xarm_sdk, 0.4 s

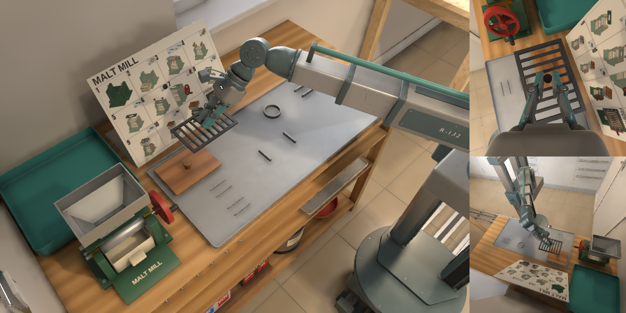R 506 -618 194, 63 -16 -76, -25 -97 0, 14. Base. Camera 909 -20 970, -39 -46 -79, -76 65 -1
arm.set_servo_cartesian([506.2, -617.9, 194.0, 180.0, -40.8, -14.3])
arm.set_gripper_position(127)
base.move(0.0, 0.0, 0.0)

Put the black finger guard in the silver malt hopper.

arm.set_servo_cartesian([621.9, -596.6, 271.5, 180.3, -40.4, -14.2])
arm.set_gripper_position(0)
